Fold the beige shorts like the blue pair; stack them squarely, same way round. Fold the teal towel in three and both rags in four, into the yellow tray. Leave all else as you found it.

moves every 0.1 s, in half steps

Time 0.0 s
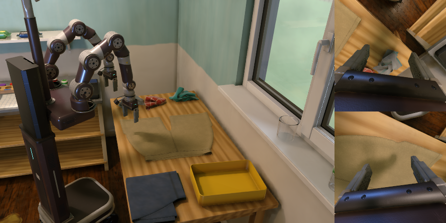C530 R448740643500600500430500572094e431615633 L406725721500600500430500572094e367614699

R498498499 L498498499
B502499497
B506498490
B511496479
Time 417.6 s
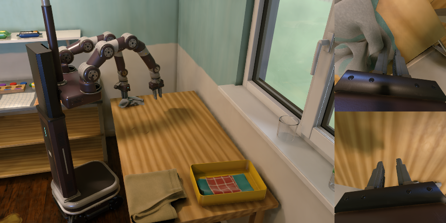C530 R489742720511599507416513448030e445632690 L422772771501600499429502570017e402648762

hold
L498502501499500498496
hold
L499504498500500500497
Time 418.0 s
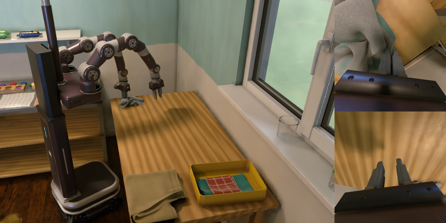C530 R489742720511599507416513448030e445632690 L422772771502600498429502570007e402648762

hold
L498502499
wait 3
L498504499
hold
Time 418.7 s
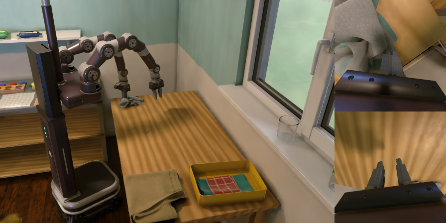C530 R489742720511599507416513448030e445632690 L423772771501600499429502570003e402648762

hold
L498502499
hold
hold
L498504499
hold
hold
L498502499
hold
L498504499
hold
hold
L498502499
hold
hold
L498504499
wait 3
L498502499
hold
L498504499
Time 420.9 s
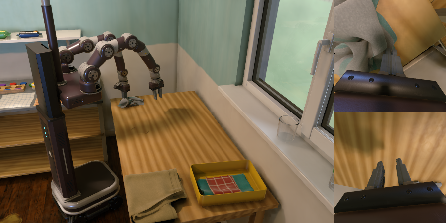C530 R489742720511599507416513448030e445632690 L423772771501600499429502570003e402648762

hold
hold
L498502499
hold
L498504499
hold
hold
hold
L498502499
hold
hold
L498504499
hold
hold
hold
L498502499
hold
L498504499
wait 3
L498502499
hold
L498504499
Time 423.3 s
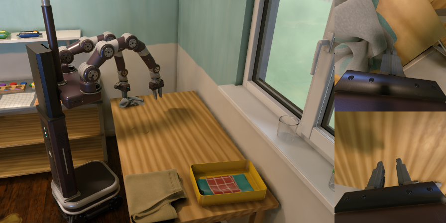C530 R489742720511599507416513448030e445632690 L423772771501600499429502570003e402648762

hold
hold
R495498504500504500500 L498498499
R490500509501510502504 L498492499500502500500
R484500517501518504500 L498484501
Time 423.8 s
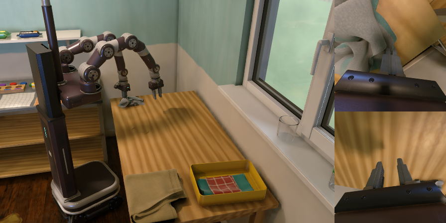C530 R488743722510599507413512452034e444632691 L422771771501600499429502571003e402648762

R479498522501524504500 L496474501502504499500
R476498526499528504500 L495466504502506501500
R473500529500530506500 L495464504501506502500
R471502529502532506500 L495462505501508502500
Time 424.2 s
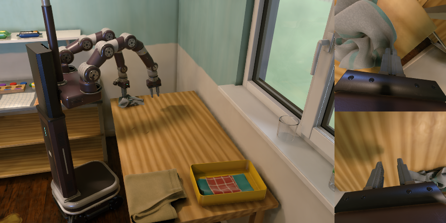C530 R484743727508600505405509470034e442633695 L422765772501600500432501573003e400642762

R471502529501532504500 L495460505501512502500
R471502529499532504500 L494458508500516500500
R471502531499532504500 L493456510500518500500
R469504532502532506500 L493456512500518500500
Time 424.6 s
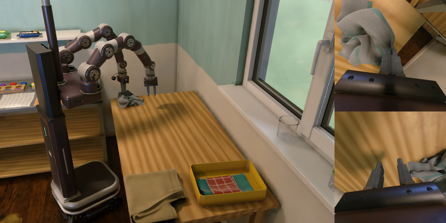C530 R477744735506600503400506497034e439634700 L421755774500600500442501581003e397634761

R469504530502532506500 L493456512500518500500
R469504530499532504500 L493456510501518502500
R469504530499532504500 L491456511501518502500
R468504528501532504500 L493456510500520500500
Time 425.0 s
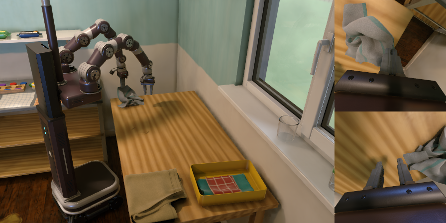C530 R471745741503600501402503522034e436636704 L419745777500600500454500589003e392626761

R468504528501534504504 L492456509500522500500
R468504528499534504500 L491458507500522500500
R466506528499532502500 L494460508500522500500
R470506527499528502497 L493462506501520502500
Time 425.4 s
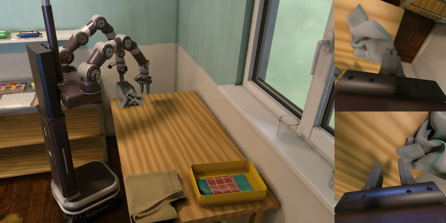C530 R464746748501600500411501546038e433638708 L418736778501600500470500595003e387620761

R475504522501524502500 L495468505501518502500
R482502516501518502500 L497476503500512500500
R486502510501514502500 L497482503500508500500
R493500504
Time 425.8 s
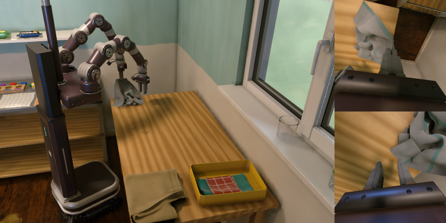C530 R461747751500600500418500557035e431640711 L417732780500600500478500598003e385616760

L499496498500502500500
hold
hold
L498498499
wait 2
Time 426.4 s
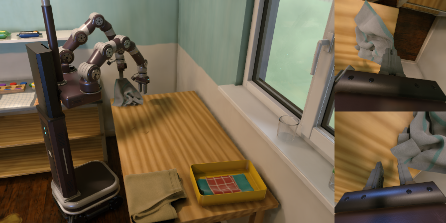C530 R461747751500600500418500557035e431640711 L417732779500600500478500598003e384616760

R499498496
hold
hold
hold
R505502495 L499496498500502500500
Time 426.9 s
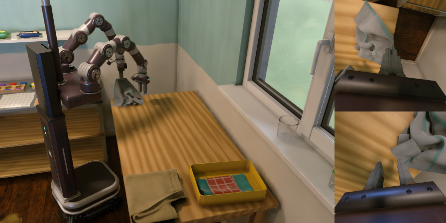C530 R461747751500600500418500557035e431640711 L417732779500600500478500598003e384616760

R511504488501498498500 L499492498501504498500
R519506480502498493500 L501486498503506497500
R526508474502498491500 L501482496501508498500
R531510470504496491500 L501478496501508496500
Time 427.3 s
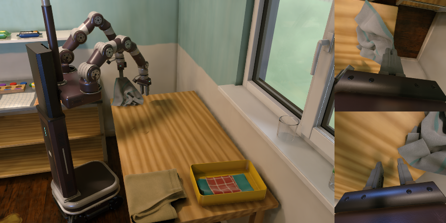C530 R466749747505600501417503555035e433640709 L418729779503600501484500599003e383614759

R533512464504496491500 L503474497503510495500
R533512462504496491500 L503472495503512495500
R532512460503496489500 L503470495503512495500
R532512460503494489500 L505470495503512495500
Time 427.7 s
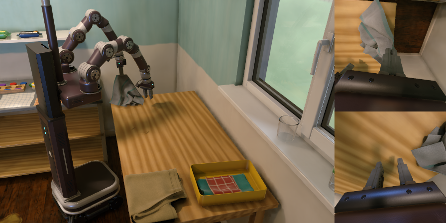C530 R473753739512599505415508552035e436640705 L419723779507600503492498600003e380610757

R530512458506492490500 L506468492503512495500
R527512457506492490500 L506466490503512495500
R527510457505494488500 L507462490504514493500
R521510457506494490500 L509460489504518493500
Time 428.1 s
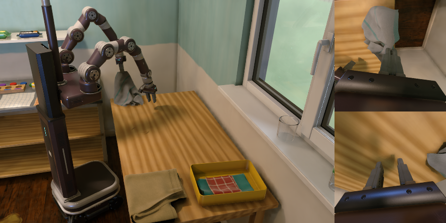C530 R479756730518598509413512548035e440639700 L421715777512599504502495600003e376605753

R515510456506492492500 L509460487506520492500
R511508459506490492500 L511460487507524490500
R509508460506490492500 L513458486507526490500
R507506460506492492500 L512456484509528489500
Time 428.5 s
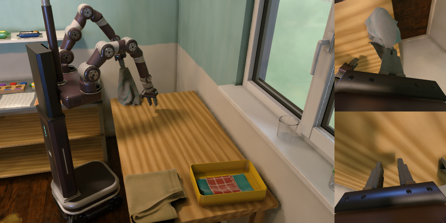C530 R482758721523596516410514542035e444639694 L423707774520598507520489597003e370600748

R506504463506492492500 L513456482509528489500
R503502468509492493500 L513456482509526489500
R500502469511492495503 L515456481509528489500
R491504469511490495500 L517456479507528490500
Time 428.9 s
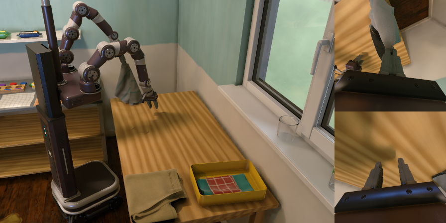C530 R482759714525594524408515537038e448638689 L427697770530595509539479590003e364595743

R485502471511490495496 L518454476509528489500
R485498475512492497500 L518456476509526489500
R483496478512492499500 L518458474512526490500
R479496479512492499500 L518458476512528490500
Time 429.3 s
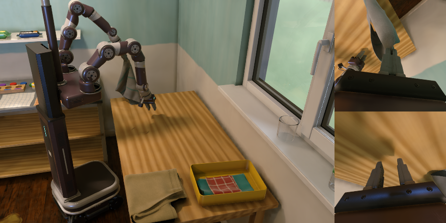C530 R479759708525590534406514532034e450638683 L431688764539591510554469578003e359592739

R478494481512494497500e514500477 L518458476512526490500e490498493
R475494484513494496500 L518460476514526492500
R473494485514492498500 L518460474514526492500
R471490487515492500500 L517460472514526490500
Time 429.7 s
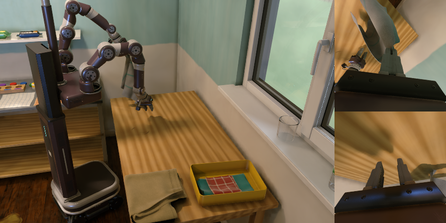C530 R473758705525586545405513528034e453638678 L436679759547588510566458562003e354590736

R470486490516494499500 L520460474514526490500
R469484492516496499500 L518464474514526490500
R467482493516494499503 L518464474514526490500
R463478494518494499500 L518464474514526492500
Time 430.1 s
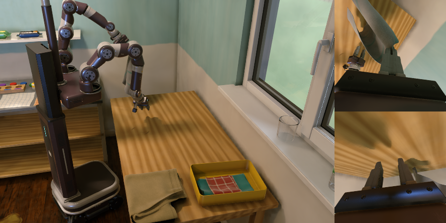C530 R466754703523580556404510525037e454639672 L440672753555583510573447543003e350589733

R462476496520496498496 L518464474513524494500
R460472497522498498500 L518464474513520494500
R458466497525498499500 L518464474512520492500
R456462500525498499500 L516466475512518492500
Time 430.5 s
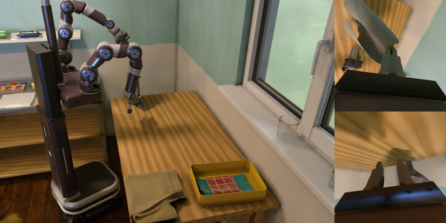C530 R458748703523569569403506525033e454639665 L445664748560579509576440525003e348588731

R457460502525498499500 L514470477513518494500
R461458503525500499500 L513472480513518494500
R465458502525500499500 L513474480513516494500
R468460503523500500500 L512478482511514495500
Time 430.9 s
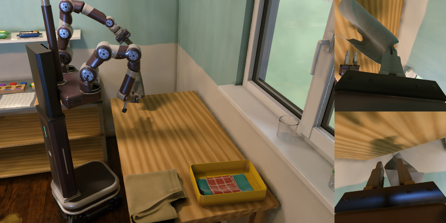C530 R450739703523556580404502526033e454640658 L448659743564576509576435510003e347588730

R472466504520502498500 L508482485509512495500
R480472504516502499500 L504488491507510496500
R486480502510500499500 L500492494503508497500
R492488500 L499494496
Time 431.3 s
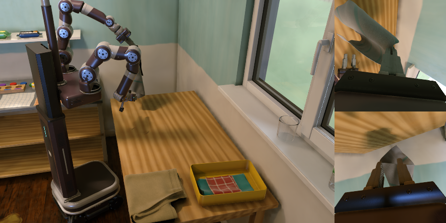C530 R446734703524547585404500527033e454641655 L449656741566574507575433502003e347588730

R496496501502500499500
hold
hold
hold
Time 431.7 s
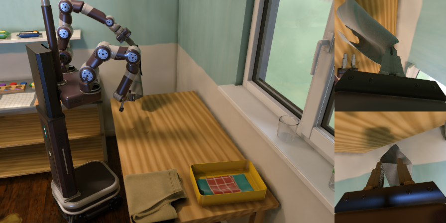C530 R446734704524547585404500527033e454641655 L450656741566574507574433502003e347588730

hold
R496498501 L496498501502500499500
L494498502
L494498502500500500500
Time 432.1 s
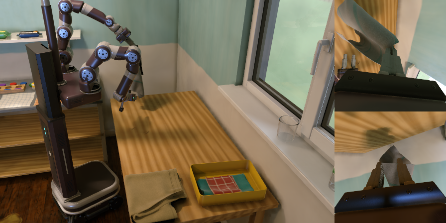C530 R446734704524547585404500527033e454641655 L449656741566574508574433501003e347588730

L496498501
hold
hold
hold
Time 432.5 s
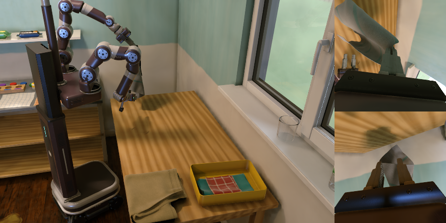C530 R446734704524547585404500527033e454641655 L449656741566574508575433501003e347588730

hold
hold
hold
hold
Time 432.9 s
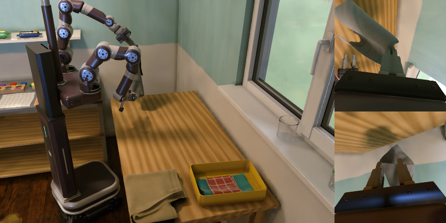C530 R446734704524547585404500527033e454641655 L449656741566574508575433501003e347588730

hold
hold
hold
hold
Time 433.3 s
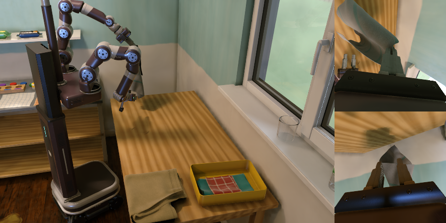C530 R446734704524547585404500527033e454641655 L449656741566574508575433501003e347588730

hold
hold
hold
hold
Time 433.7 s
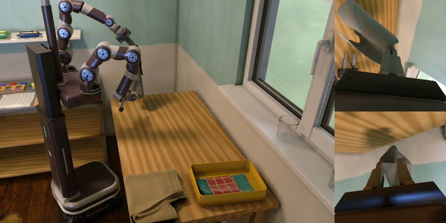C530 R446734704524547585404500527033e454641655 L449656741566574508575433501003e347588730

hold
hold
hold
hold
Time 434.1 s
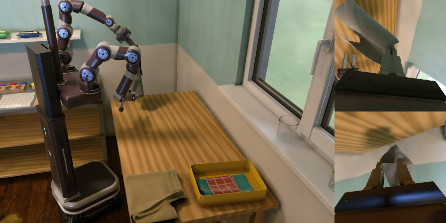C530 R446734704524547585404500527033e454641655 L449656741566574508575433501003e347588730

hold
hold
hold
hold
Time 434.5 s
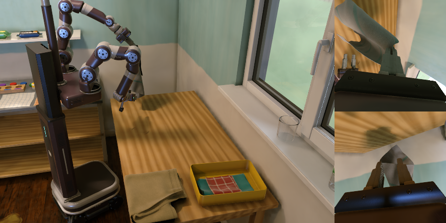C530 R446734704524547585404500527033e454641655 L449656741566574508575433501003e347588730

hold
hold
hold
hold
hold
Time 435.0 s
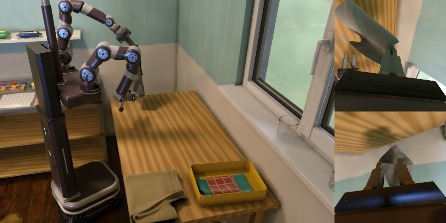C530 R446734704524547585404500527033e454641655 L449656741566574508575433501003e347588730

hold
hold
hold
hold
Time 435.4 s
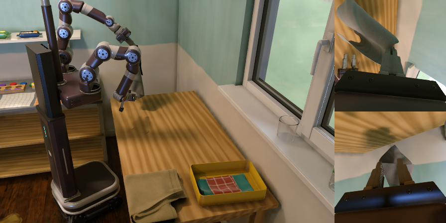C530 R446734704524547585404500527033e454641655 L449656741566574508575433501003e347588730

hold
hold
hold
hold
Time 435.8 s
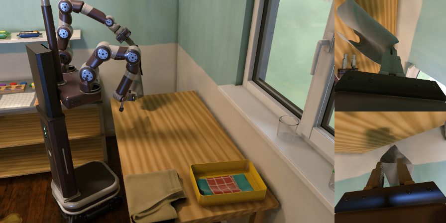C530 R446734704524547585404500527033e454641655 L449656741566574508575433501003e347588730

hold
R498500501 L500500500498496499500
R501500502 L502500501496492499500
R502500501502502499500 L505500503493486498500
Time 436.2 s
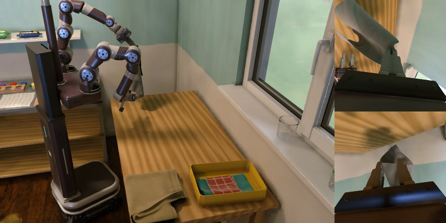C530 R446734704524547585404500527033e454641655 L450656742566574509574433506003e347588730

R504500501502504499500 L507502504491482496500
R507500502502506499500 L509502504489478497500
R507500504502506499500 L510502506489476497500
R507500504504506499500 L510502506488474495500
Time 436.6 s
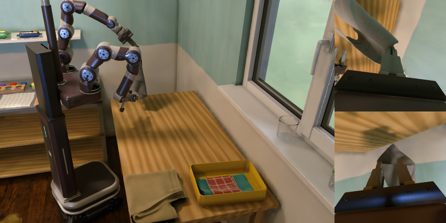C530 R448734705528545585405500531033e454643656 L453657743566574514570433524003e350589729

R507500504503506497500 L510502506486474496500
R507500504501506498500 L510502506486474496500
R507500504502504499500 L510504506488474495500
R507500504502504499500 L510504506488474495500
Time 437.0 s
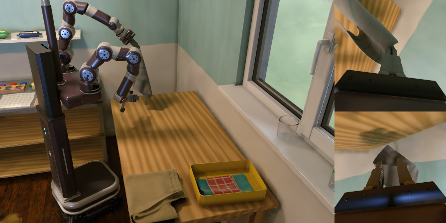C530 R450735706531543585406500535033e454644658 L456659744565574520561434544003e354590729

R508500506504506499500 L512502505486474496500
R508500506504506499500 L510502506486474496500
R507500504501506498500 L510502506486474496500
R508500506501506498500 L509504504488476495500
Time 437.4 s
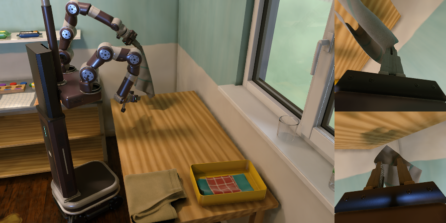C530 R453735707535541584408500539033e454646660 L459660745562574525549438562003e358591729

R508500506501506498500 L509504504488476495500
R508500506504506499500 L510504506488474493500
R508502506504506499500 L510502506488474493500
R509502508501506498500 L510504506490474493500
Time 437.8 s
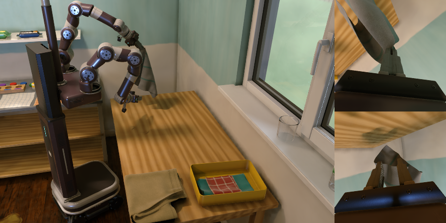C530 R455736708539539583410500543033e454648663 L462661746560574530533443575003e362592728

R509500508501504498500 L510504507490474493500
R507500509502504499500 L510504506487474491500
R509500508502506499500 L510504506487474491500
R509500510503506497500 L508504506490474493500
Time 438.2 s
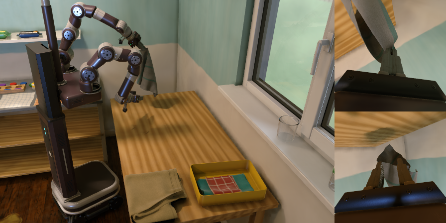C530 R458736710543537582411500546033e454649667 L465662747558574535514449585003e366594728

R509502510503506497500 L508504506490474493500
R507502510502506499500 L510504506490476493500
R509500510502506499500 L510504506490476493500
R509500510501506498500 L508502506490476493500
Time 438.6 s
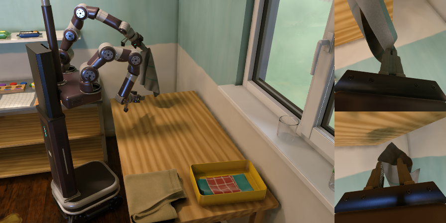C530 R460737713547535581413500550033e453651671 L467664748554574540495456590003e370596727

R507500509501504498500 L505502505490480494500
R502500508502504499500 L503502503493486496500
R502500506 L502500501496490495500
hold
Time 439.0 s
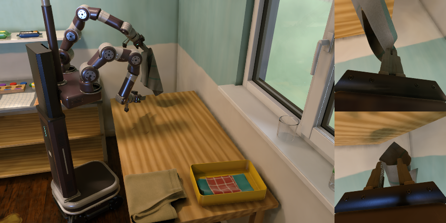C530 R461738714549535580415499552033e453652674 L469665749553574542484460590003e373598727

hold
L496498501500500500500
hold
hold
